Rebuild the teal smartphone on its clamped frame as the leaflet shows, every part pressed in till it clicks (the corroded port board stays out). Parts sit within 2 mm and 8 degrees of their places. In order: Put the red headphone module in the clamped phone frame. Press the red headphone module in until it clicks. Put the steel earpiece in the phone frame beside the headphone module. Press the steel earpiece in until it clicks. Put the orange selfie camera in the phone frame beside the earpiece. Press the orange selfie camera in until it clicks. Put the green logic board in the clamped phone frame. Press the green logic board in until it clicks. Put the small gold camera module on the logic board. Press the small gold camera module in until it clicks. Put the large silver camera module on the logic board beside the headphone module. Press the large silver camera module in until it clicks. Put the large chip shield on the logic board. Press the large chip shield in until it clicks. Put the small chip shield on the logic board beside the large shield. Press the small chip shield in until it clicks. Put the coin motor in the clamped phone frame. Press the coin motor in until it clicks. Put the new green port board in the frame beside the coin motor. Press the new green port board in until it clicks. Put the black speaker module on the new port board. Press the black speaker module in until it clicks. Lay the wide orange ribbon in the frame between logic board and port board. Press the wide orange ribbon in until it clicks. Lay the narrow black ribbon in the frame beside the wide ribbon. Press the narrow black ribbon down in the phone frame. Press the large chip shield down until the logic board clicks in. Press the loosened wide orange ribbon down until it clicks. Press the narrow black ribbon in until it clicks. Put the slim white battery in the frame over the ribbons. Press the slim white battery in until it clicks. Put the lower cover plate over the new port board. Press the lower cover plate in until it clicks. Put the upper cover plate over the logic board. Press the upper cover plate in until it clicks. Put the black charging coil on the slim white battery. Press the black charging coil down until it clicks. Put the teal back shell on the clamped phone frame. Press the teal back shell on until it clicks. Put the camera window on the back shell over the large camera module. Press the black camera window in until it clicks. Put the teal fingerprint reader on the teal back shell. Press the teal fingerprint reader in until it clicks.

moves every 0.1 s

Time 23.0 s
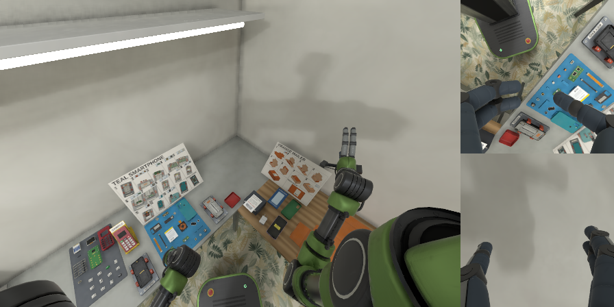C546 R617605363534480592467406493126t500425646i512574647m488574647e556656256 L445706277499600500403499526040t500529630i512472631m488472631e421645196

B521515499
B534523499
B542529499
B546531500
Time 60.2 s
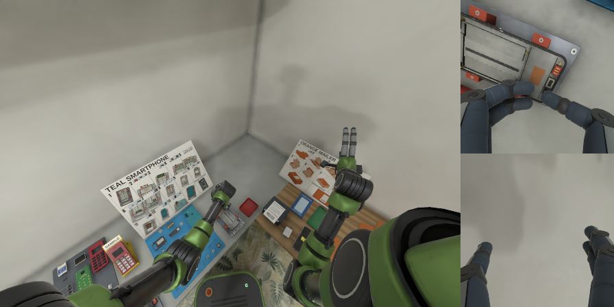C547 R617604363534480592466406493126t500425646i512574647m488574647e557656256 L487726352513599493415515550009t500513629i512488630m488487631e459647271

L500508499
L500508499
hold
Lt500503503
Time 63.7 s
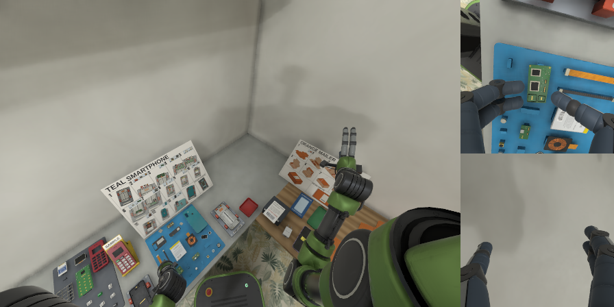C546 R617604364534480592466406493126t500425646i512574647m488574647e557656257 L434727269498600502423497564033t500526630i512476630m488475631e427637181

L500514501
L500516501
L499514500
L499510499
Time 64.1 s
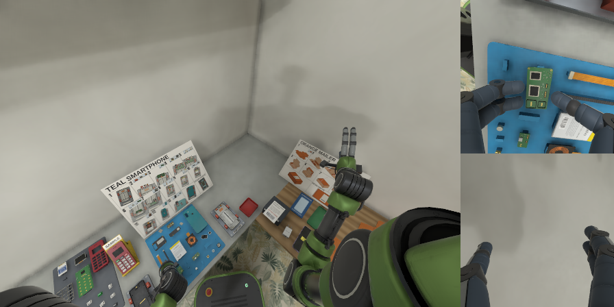C546 R617604364534480592466406493126t500425646i512574647m488574647e557656257 L434731270498600502423497564033t500526630i512476630m488475631e427639182

L500506499
hold
L500501500
hold
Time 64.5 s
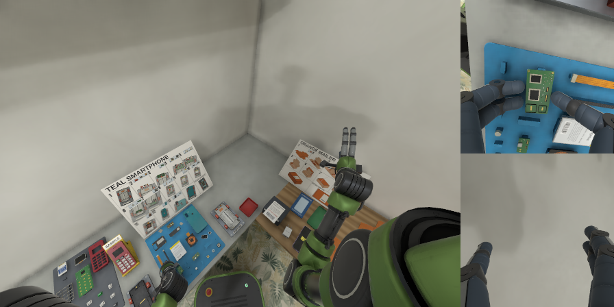C546 R617604364534480592466406493126t500425646i512574647m488574647e557656257 L434733270498600502423497564033t500526630i512476630m488475631e428639183

Lt500495499i500504500m500504500
Li500505500m500505500
Lt500495500i500505500m500505500
Lt500495500i500505500m500505500
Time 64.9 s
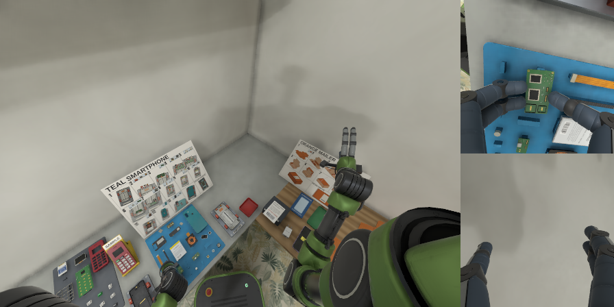C546 R617604364534480592466406493126t500425646i512574647m488574647e557656257 L434733270498600502423497564025t500522629i512480631m488479631e428639183

L500500499t500500501i500501500m500501500
Lt500499499i500501499m500501499
Lt500498498i500502499m500502499
L499499500
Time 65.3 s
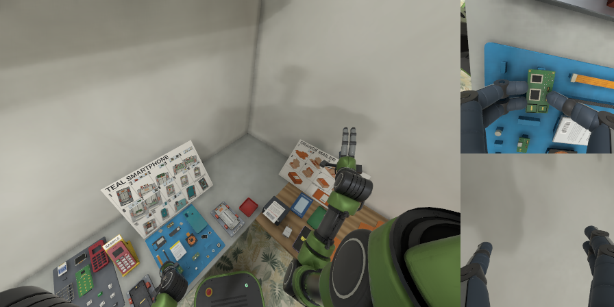C546 R617604364534480592466406493126t500425646i512574647m488574647e557656257 L434733270498600502423497564022t500520629i512481630m488480630e427639183

L500496500t500497499i500503499m500503499
L500493499
L500490499t500497499i500503499
L500488499m500503499
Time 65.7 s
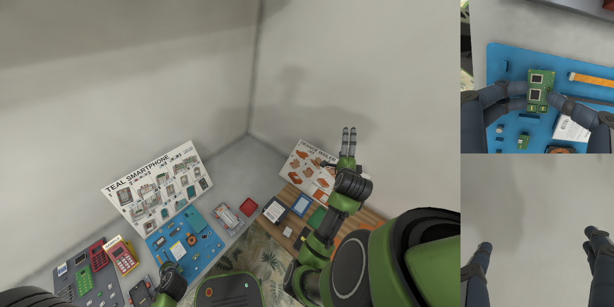C546 R617604364534480592466406493126t500425646i512574647m488574647e557656257 L434731270498600502423497564021t500520629i512481630m488481630e427638182

L500487500t500496498
L500490500
hold
hold
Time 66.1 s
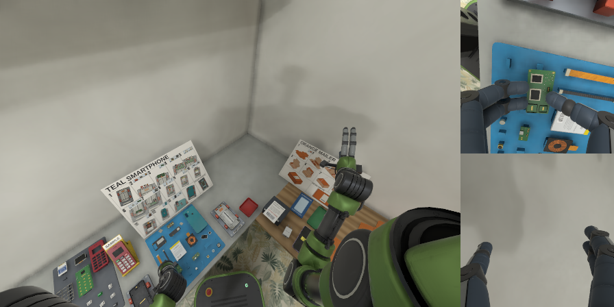C546 R617604364534480592466406493126t500425646i512574647m488574647e557656257 L434728270498600502423497564020t500519629i512482630m488482630e427638181

hold
L504490506500493501500
L508481513500485501500
L515481523500474500500t500498500i500502500m500502500
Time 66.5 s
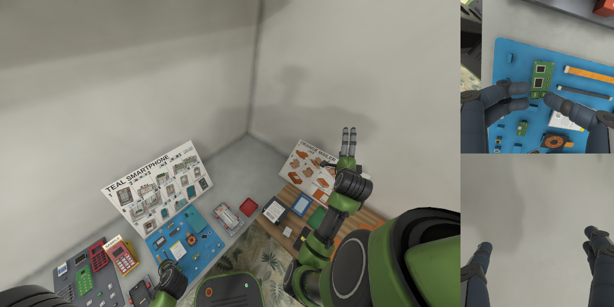C546 R617604364534480592466406492126t500425646i512574647m488574647e557656257 L435725272497600502419497559015t500516627i512484629m488484629e425639184

L519489529499467500500t500500502i500502501m500502501
L516496524499474500500t500498502i500503501m500503501
Lt500497502i500504501m500504501
L503500504500495500500t500496501i500504500m500504500
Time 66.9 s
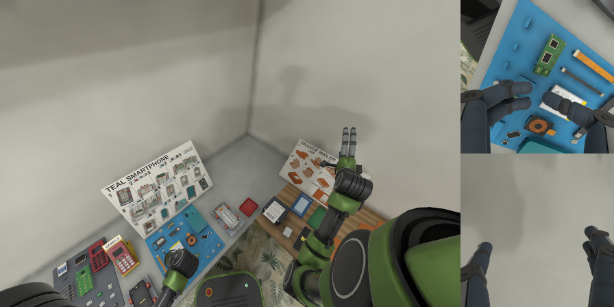C546 R617604363534481592466406493126t500425646i512574647m488574647e557656256 L440722279497600501405497533011t500514629i512486630m488486630e426646195

Lt500496500i500505500m500505500
Lt500495500i500505500m500505500
Lt500495500i500505500m500505500
L500500499t500495500i500505500m500505500
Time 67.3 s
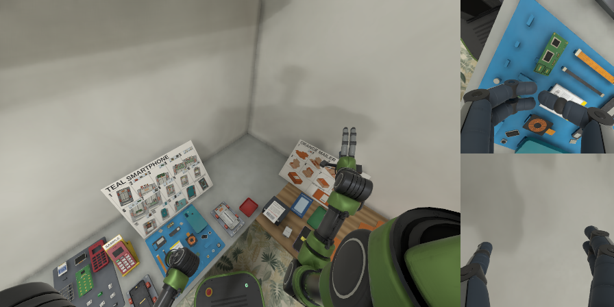C546 R617604364534480592466406492126t500425646i512574647m488574647e557656257 L440722280497600501405497531000t500509629i512492631m488492631e426646197

Lt500499500i500501500m500501500
Lt500497498i500502499m500502499
L500500496499501498500i500502499m500502499
L502499487497505494500t500504500i500496500m500496500
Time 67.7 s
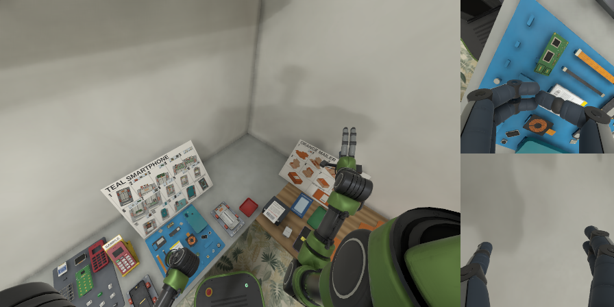C546 R617604364534480592466406493126t500425646i512574647m488574647e557656257 L441722279497600501405497532000t500506628i512495630m488495630e426646196

L505498474494511488500t500514502i500487501m500487501
L508497459489518481500t500518502i500482501m500482501
L510496450486522477500t500514500
L510496454486520479500i500492500m500492500
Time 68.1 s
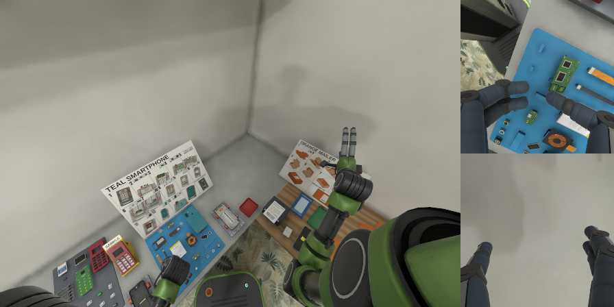C546 R617604364534480592466406493126t500425646i512574647m488574647e557656257 L443722267515598488413519546025t500522630i512480631m488480631e430641185

L509496466490515484500
L505498482494509491500t500501500
L502499492
hold
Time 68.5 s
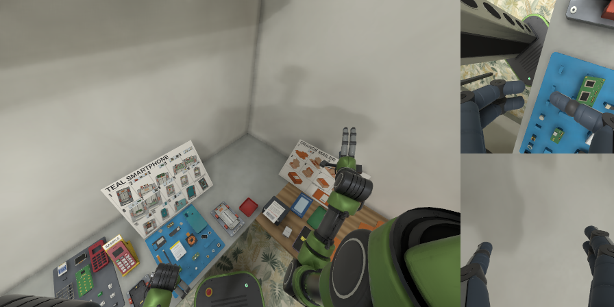C546 R617604364534480592467406493126t500425646i512574647m488574647e557656257 L445721259526594476424535555031t500524629i512477631m488477631e438638180

hold
hold
hold
B505504501
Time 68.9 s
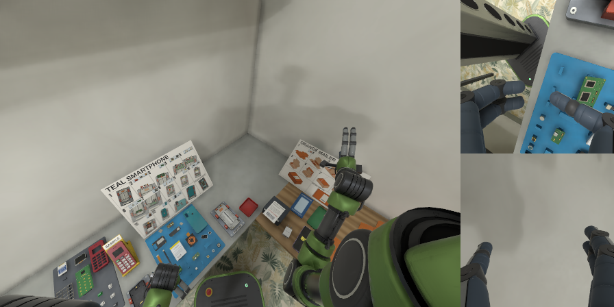C546 R617604364534480592466406492126t500425646i512574647m488574647e557656257 L445721258526593476424535555031t500525629i512477631m488477631e439638180

B516513504
B527521506
B531525507
B528522506
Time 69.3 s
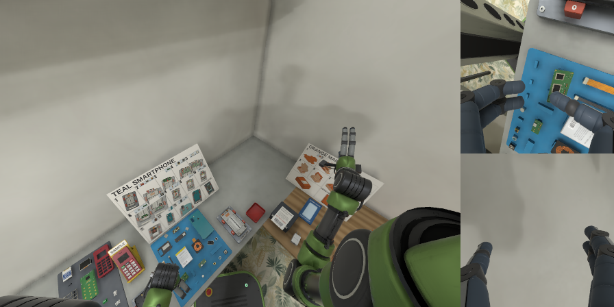C546 R617604364534481592466406493126t500425646i512574647m488574647e558656255 L445721258526593476424535555031t500525629i512477631m488477631e441638178

B517514504
hold
hold
hold
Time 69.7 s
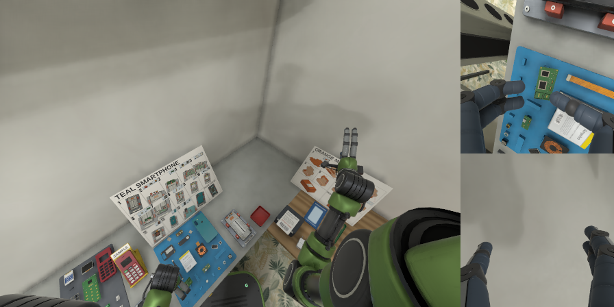C546 R618604363535480592467406492126t500425646i512574647m488574647e557656257 L446721258526594476424535555031t500525629i512477631m488477631e438638179

hold
hold
hold
hold
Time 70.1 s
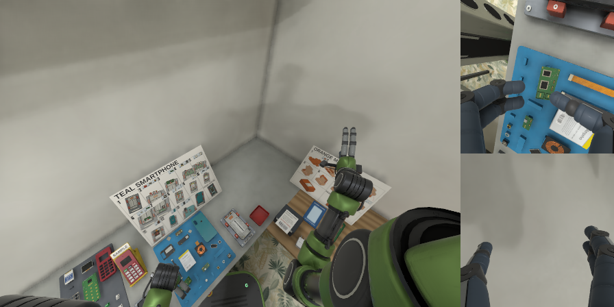C547 R617604363534480592466406493126t500425646i512574647m488574647e557656256 L446721258526593475424535555031t500525629i512477631m488477631e439638179

hold
hold
hold
hold
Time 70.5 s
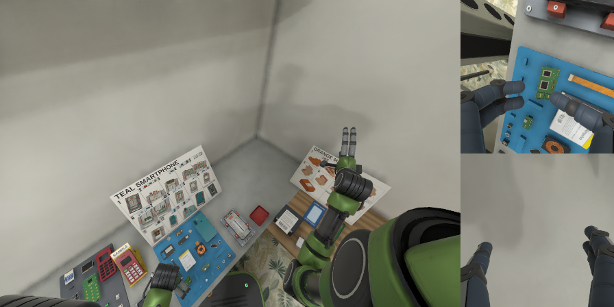C546 R617604364534480592467406492126t500425646i512574647m488574647e557656257 L445721259526593476424535555031t500525629i512477631m488477631e438638180

hold
L499509500501500501500
L499519500502500502500
L500526500
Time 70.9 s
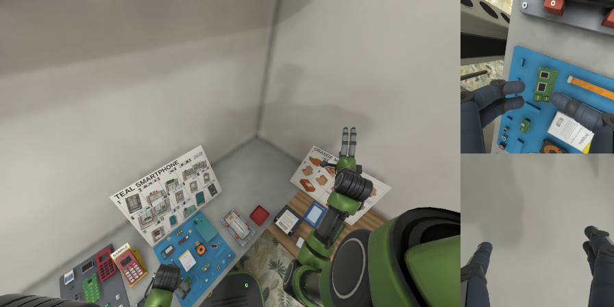C546 R617604364534480592466406493126t500425646i512574647m488574647e557656257 L445724258525594477424534555031t500525629i512477631m488477631e438638180

L500527500
L500522499
L500516499
L500510500
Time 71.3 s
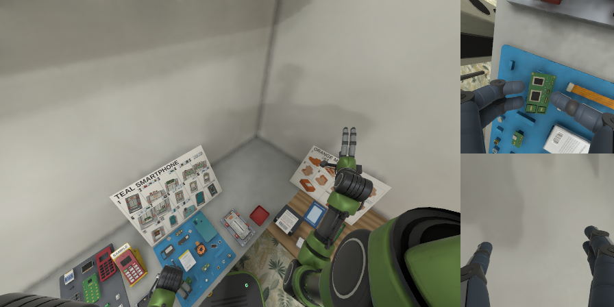C546 R617604364534480592466406493126t500425646i512574647m488574647e557656257 L445732258524594477424533556031t500525629i512477631m488477631e437640182

L500506500
hold
hold
hold
Lt500497501i500505500m500505500
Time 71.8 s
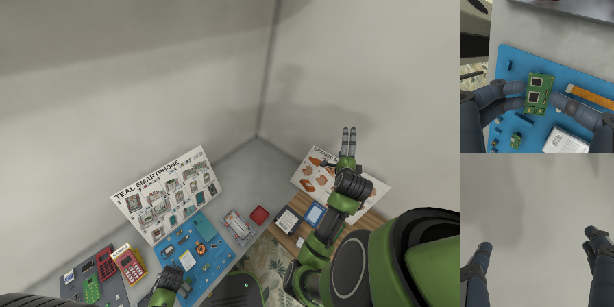C546 R617604364534480592466406493126t500425646i512574647m488574647e557656257 L445733259524594478424533556030t500523629i512477631m488477631e437640183

L500501499t500496501
Lt500496501i500505500m500505500
Lt500496501i500505500m500505500
Lt500501500i500505499m500501499
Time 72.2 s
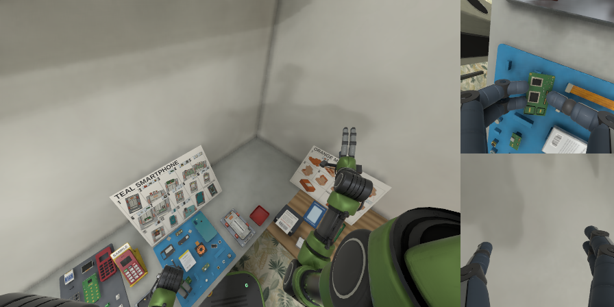C546 R617604364534480592466406493126t500425646i512574647m488574647e557656257 L445733259524594478424533556022t500520630i512481631m488480632e437640183

Lt500498499i500502499m500502499
Lt500496498i500503498m500503498
Lt500495498
Lt500496498
L500499499
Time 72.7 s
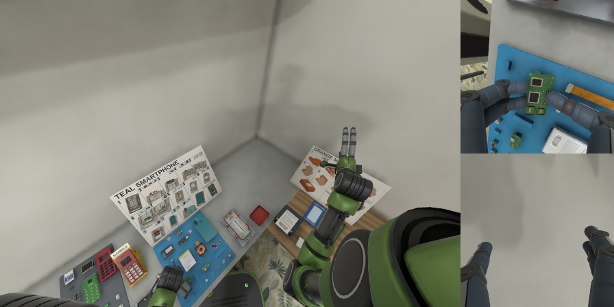C546 R617604364534480592466406493126t500425646i512574647m488574647e557656257 L445733259524594477424533556022t500521629i512482631m488480631e437640183

L500497499
L500493499
L500490499
L500487500
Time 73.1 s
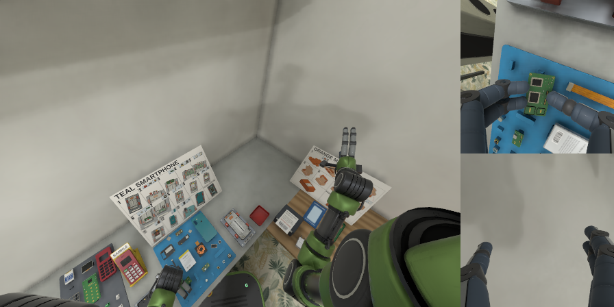C546 R617604364534480592466406493126t500425646i512574647m488574647e557656257 L445730258524594477424533556022t500521629i512482631m488480631e437640182

L500487500
L500490500
hold
hold
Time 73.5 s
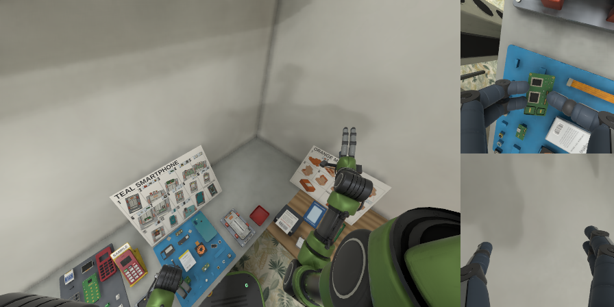C546 R617604364534480592466406493126t500425646i512574647m488574647e557656257 L445727259524594477424533556022t500521629i512482631m488480631e436639181

hold
hold
L504487505500493501500
L509475512501485502500
L515476522502475503500
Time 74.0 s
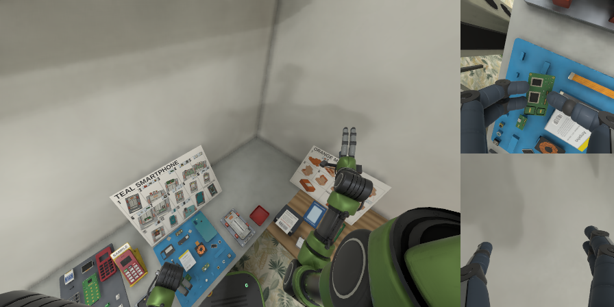C546 R617604364534480592466406492126t500425646i512574647m488574647e557656257 L447722261525595481418531548022t500521629i512482631m488480631e434639182

L520487528502468504500
L524497533502463504500
L526500535501461505500
L526500535501460505500
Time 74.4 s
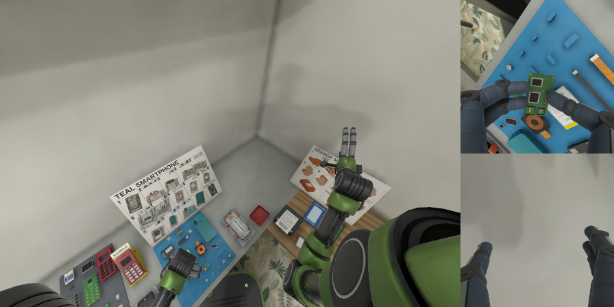C546 R617604364534480592466406493126t500425646i512574647m488574647e557656257 L456721272526596494404526510022t500521629i512482631m488480631e427645193

L526500535500460505500
L526500534500460505500
L526500535500460504500
L526499535503461501500
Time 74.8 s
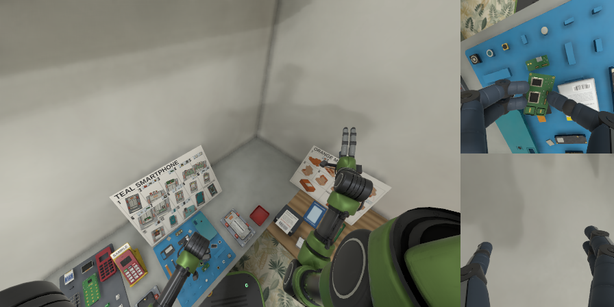C546 R617604364534480592467406493126t500425646i512574647m488574647e557656257 L464721284520598506409521464022t500521629i512482631m488480631e429652209

L526499535506461498500
L525498534507461495500
L525498534507461494500
L524499533505460493500
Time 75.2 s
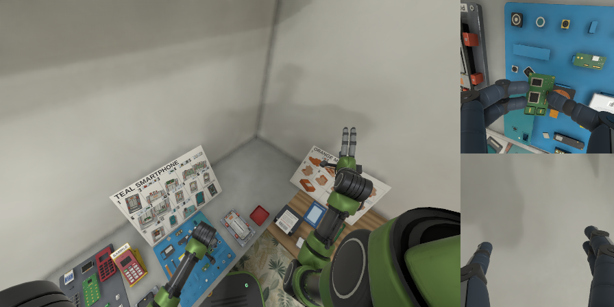C546 R617604364534480592466406493126t500425646i512574647m488574647e557656257 L473721297518596523435529430022t500521629i512482631m488480631e434654219

L524499533502459493500
L523499532499459493500
L523499532496459493500
L523499532492460494500
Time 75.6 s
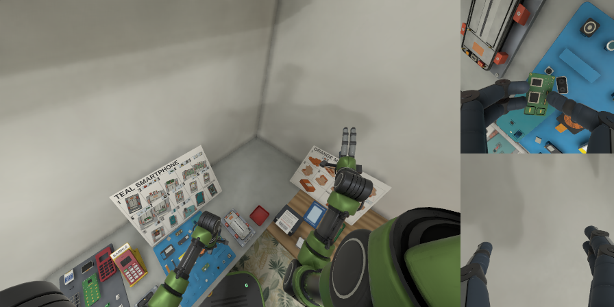C546 R617604363534481592467406493126t500425646i512574647m488574647e557656257 L481721308513595529478531408022t500521629i512482631m488480631e440656229

L524499532489461495500
L524500534485462498500
L524501535482463499500
L525502537480465501500
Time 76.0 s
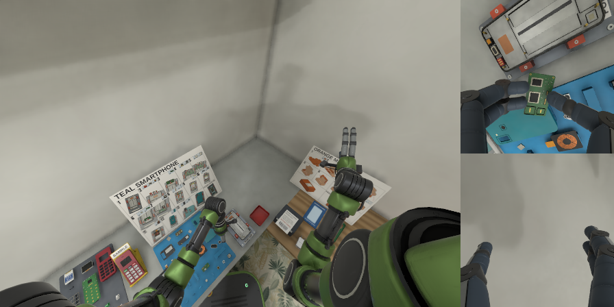C546 R617604363534481592467406493126t500425646i512574647m488574647e557656257 L490721320505599515522514404022t500521629i512482631m488480631e448655247

L525503537479466502500
L525503537484465500500
L524502535489464499500
L520503528494469498500
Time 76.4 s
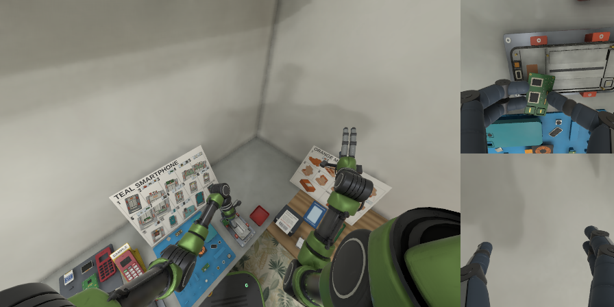C547 R617605363534481592467406493126t500425646i512574647m488574647e557656256 L498723332501600498560497420022t500521629i512482631m488480631e455649267

L514504521497476498500
L508504511499485498500
L503502505
L500500501501498499500
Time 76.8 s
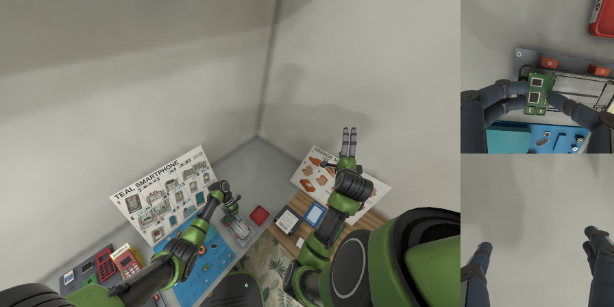C547 R617604363534480592467406493126t500425646i512574647m488574647e557656256 L502724336503600496572495431022t500521629i512482631m488480631e457647272

hold
hold
hold
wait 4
L500502498
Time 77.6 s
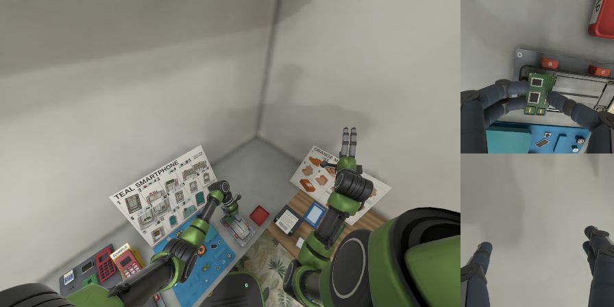C547 R617604363534480592467406493126t500425646i512574647m488574647e557656256 L502724336504600497572495431022t500521629i512482631m488480631e457647272

L500505498
L500507498t500496499i500504498
L499506499
L499504499
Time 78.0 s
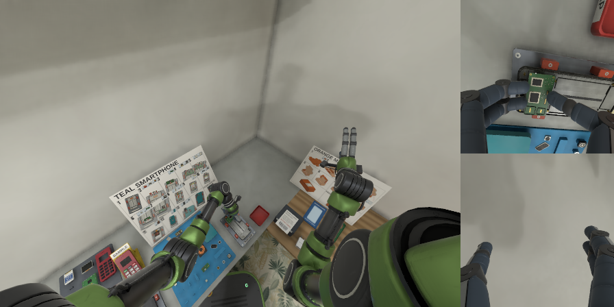C547 R617604363534480592467406493126t500425646i512574647m488574647e557656256 L502726336504600496572495431022t500521630i512482631m488480631e457647272

L499502499
hold
Lt500497499i500502499m500502500
Lt500499500i500501500m500501500
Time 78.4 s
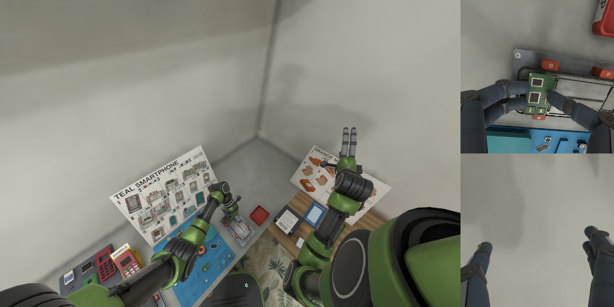C547 R617604363534480592467406493126t500425646i512574647m488574647e557656256 L502726336504600497572495431022t500521630i512482631m488481631e457647273

Lt500501500i500499500m500499500
Lt500502500i500497500m500497500
Lt500504500i500496500m500496500
L499500499t500505500i500494500m500495500
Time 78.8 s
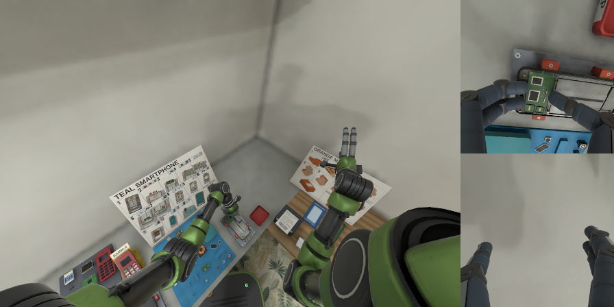C547 R617604363534480592467406493126t500425646i512574647m488574647e557656256 L502727336504600497572495431027t500524630i512480630m488478631e457647272

Li500493501
Li500493501
Li500494501
L499496499
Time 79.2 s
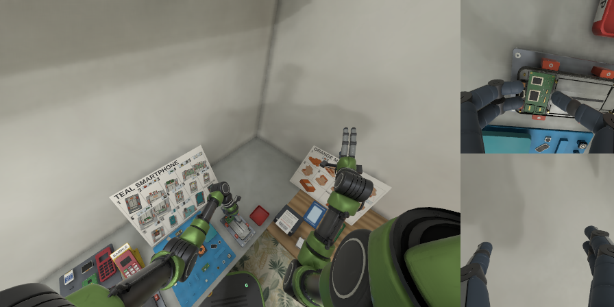C546 R617604363534480592467406493126t500425646i512574647m488574647e557656256 L502727336504600497572495431034t500526630i512475630m488475631e457647273

L499492499
L499492499i500499501
Li500502500
hold
